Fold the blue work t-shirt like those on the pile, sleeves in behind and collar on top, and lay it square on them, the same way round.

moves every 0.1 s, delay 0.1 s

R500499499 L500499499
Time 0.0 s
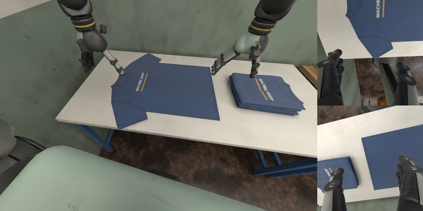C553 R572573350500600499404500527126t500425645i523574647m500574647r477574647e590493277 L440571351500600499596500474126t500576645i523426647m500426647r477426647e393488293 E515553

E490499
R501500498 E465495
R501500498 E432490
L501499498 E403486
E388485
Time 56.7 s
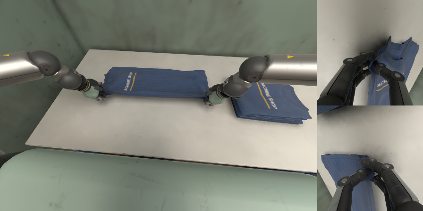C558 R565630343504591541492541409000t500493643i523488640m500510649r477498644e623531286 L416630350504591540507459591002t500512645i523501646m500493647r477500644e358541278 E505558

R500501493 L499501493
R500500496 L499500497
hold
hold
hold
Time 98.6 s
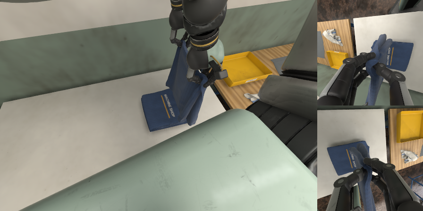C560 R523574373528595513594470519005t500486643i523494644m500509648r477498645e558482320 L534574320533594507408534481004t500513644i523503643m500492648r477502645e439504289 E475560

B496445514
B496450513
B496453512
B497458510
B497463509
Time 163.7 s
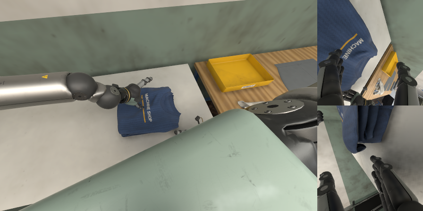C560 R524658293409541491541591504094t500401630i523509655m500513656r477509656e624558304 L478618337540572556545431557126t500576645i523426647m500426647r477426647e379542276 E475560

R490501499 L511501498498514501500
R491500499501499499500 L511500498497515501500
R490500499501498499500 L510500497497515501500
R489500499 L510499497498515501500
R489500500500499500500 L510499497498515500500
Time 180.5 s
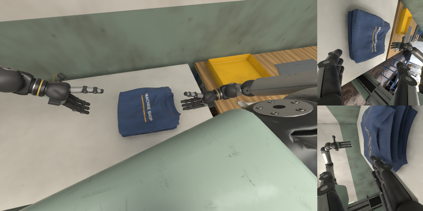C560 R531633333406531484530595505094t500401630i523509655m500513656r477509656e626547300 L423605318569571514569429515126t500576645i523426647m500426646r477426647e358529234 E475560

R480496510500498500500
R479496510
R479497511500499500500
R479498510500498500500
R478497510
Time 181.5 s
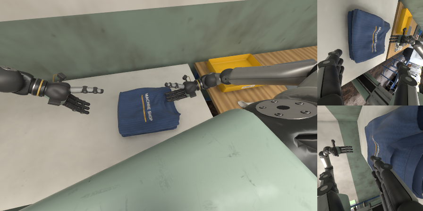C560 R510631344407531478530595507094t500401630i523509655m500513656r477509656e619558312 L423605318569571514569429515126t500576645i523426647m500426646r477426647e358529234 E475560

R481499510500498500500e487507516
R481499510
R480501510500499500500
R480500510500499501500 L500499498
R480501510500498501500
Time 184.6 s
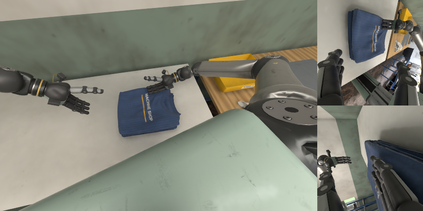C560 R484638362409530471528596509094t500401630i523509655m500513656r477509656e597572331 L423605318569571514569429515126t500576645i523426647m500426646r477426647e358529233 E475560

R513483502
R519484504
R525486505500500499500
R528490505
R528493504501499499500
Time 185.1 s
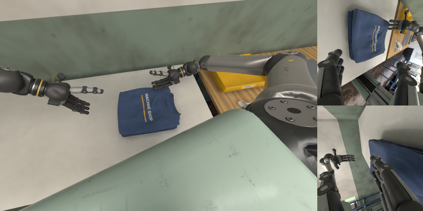C560 R495630365409530472529595509094t500401630i523509655m500513656r477509656e603566328 L423605318569571514569429515126t500576645i523426647m500426646r477426647e358529233 E475560

R527496504501500499500
R527499504
R528500504
R528499504500500499500
R527499503
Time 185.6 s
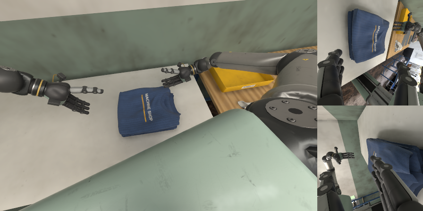C560 R508630367409532472530595509094t500401630i523509655m500513656r477509656e608563325 L423605318569571514569429515126t500576645i523426647m500426646r477426647e358529233 E475560

R527499503500501499500
R527499503
R526499503
R525499502501500499500
R524500502
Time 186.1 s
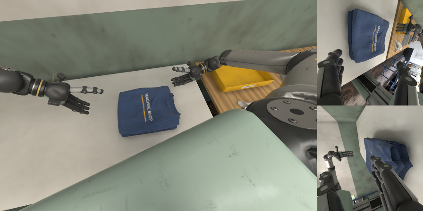C560 R523630370409533474532594509094t500401630i523509655m500513656r477509656e611560321 L423605318569571514569429515126t500576645i523426647m500426646r477426647e358529233 E475560

R522499502
R520499501500501500500
R518499501
R515499500500500499500
R508499500
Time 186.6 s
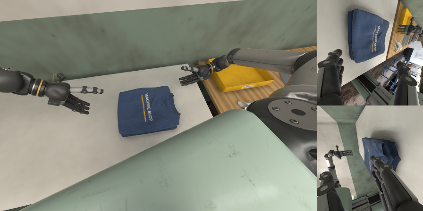C560 R535630371409534475533594509094t500401630i523509655m500513656r477509656e614558319 L423605318569571514569429515126t500576645i523426647m500426646r477426647e357529233 E475560

hold
hold
hold
R501497497t500515511m500496499
R502495495t500549524
R503494493501501499500t500584523
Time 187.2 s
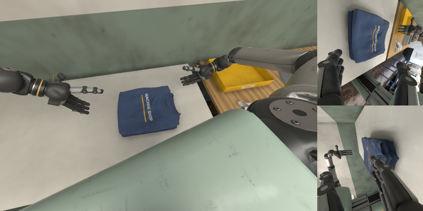C560 R536629371410534475533594509091t500403632i523509655m500512656r477509656e614557319 L423605318569571514569429515126t500576645i523426647m500426646r477426647e358529233 E475560

R503493493501501498500t500608502m500499500
R504491492500501498500t500603478
R504490491500501498500
R504490491501501498500
R505490491501500498500t500525483m500492499
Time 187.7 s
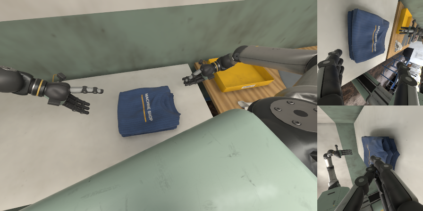C560 R538626368410537476536593509000t500513647i523509655m500523657r477509656e618554314 L423605318569571514569429515126t500576645i523426647m500426646r477426647e357529233 E475560

R506489490500500498500t500519486m500488499
R505488490501501498500t500518486m500487499
R505488489501501498500t500517485
R506488488500501497500t500517484m500486499
R506488489500501497500t500517484m500485499
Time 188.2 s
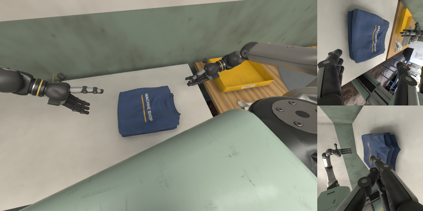C560 R541620362412541478540591510000t500521642i523509655m500532658r477509656e623550306 L423605318569571514569429515126t500576645i523426647m500426646r477426647e357529233 E475560

R505488490501501498500t500516485m500486500
R505488490501501498500t500514486
R505488489501500498500t500514485
R505489489501500498500t500512488m500487500
R505490490500501498500t500512488
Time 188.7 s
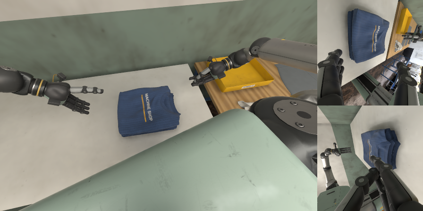C560 R544615358413545480544589510000t500521641i523509655m500534658r477509656e626547300 L423605318569571514569429515126t500576645i523426647m500426646r477426647e357529234 E475560

R505490491500501498500m500488500
R505490491501500498500t500512489m500489500
R504491492501500498500m500490500
R503493493m500491500e503501494
R502493494500501499500t500512490
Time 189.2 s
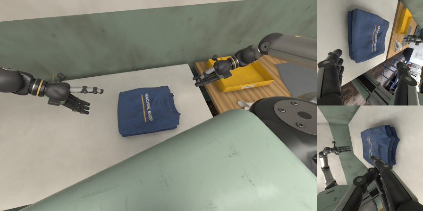C560 R547610354415549482548587510000t500519641i523509655m500532658r477509656e629545294 L423605318569571514569429515126t500576645i523426647m500426646r477426647e357529234 E475560

R502494495m500492499
R501496496500500499500m500492499
Rt500511490m500491498
Rt500512490
R500500499m500494498
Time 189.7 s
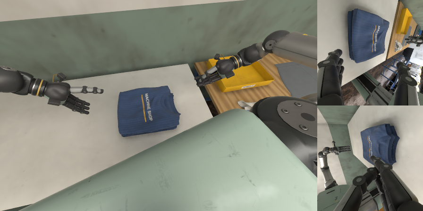C560 R548608352415550483549587510000t500519641i523509655m500531658r477509656e630545291 L423605318569571514569429515126t500576645i523426647m500426646r477426647e357529234 E475560

Rt500508492m500493499
Rt500496501i500510501m500498500r500510501
Rt500465515i500526502m500518500r500526502
Rt500431516i500546498m500533495r500548497
Rt500410504i500552492m500541490r500554491
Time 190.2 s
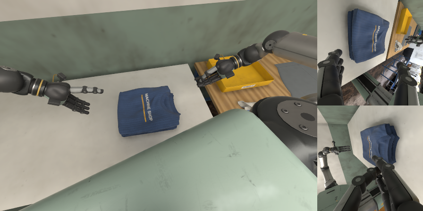C560 R548608352415550483549587510015t500507646i523524657m500540657r477524657e630545291 L423605318569571514569429515126t500576645i523426647m500426646r477426647e357529234 E475560

Rt500424492i500537491m500528491
Rt500452488m500517494
Rt500478491i500513495m500509496r500510495
Rt500492496i500508497m500503498
Rt500498499m500502498
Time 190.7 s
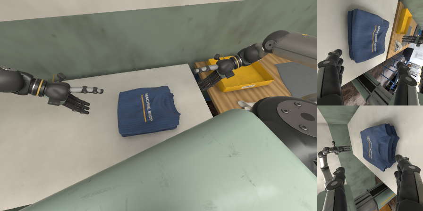C560 R548608352415550483549587510126t500424645i523569648m500576647r477571648e630545291 L423605318569571514569429515126t500576645i523426647m500426646r477426647e357529234 E475560

Rm500500499
Rt500500501m500499500r500501500
hold
hold
Rt500502500
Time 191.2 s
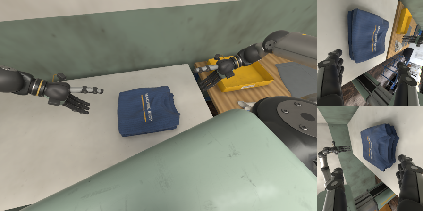C560 R548608352415550483549587510126t500422644i523574647m500576646r477574646e630545291 L423605318569571514569429515126t500576645i523426647m500426646r477426647e357529234 E475560

Rt500501500m500499500
Rt500501500
Rm500499500
hold
hold
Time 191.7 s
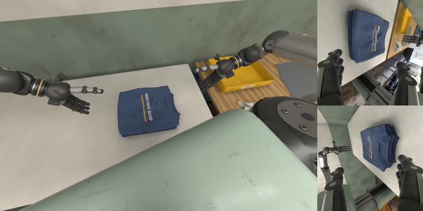C560 R548608352415550483549587510126t500424645i523574647m500574647r477574646e630545291 L423605318569571514569429515126t500576645i523426647m500426646r477426647e357529234 E475560

hold
hold
hold
hold
hold
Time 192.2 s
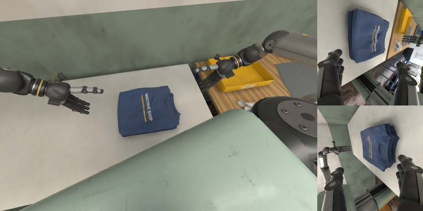C560 R548608352415550483549587510126t500425645i523574647m500574647r477574646e630545291 L423605318569571514569429515126t500576645i523426647m500426646r477426647e357529234 E475560

done
